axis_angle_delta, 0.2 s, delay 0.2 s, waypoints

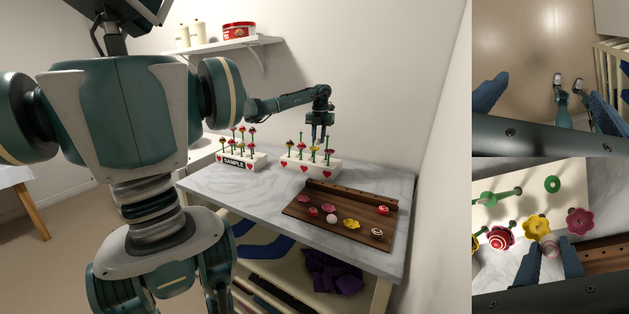R 221 -709 178, -1 1 -100, -88 -48 0, 26. L 473 317 269, 0 0 -100, 0 -100 0, 110. Base. Camera -513 -33 508, 87 -32 -38, -38 -92 -8

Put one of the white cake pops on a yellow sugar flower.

right position: 2.5 -1.4 0.3; rotation: -0.49 -0.34 -0.81 1.0; gripper: 2.4
left position: 0.0 0.0 0.0
base: 0.0 0.0 0.0
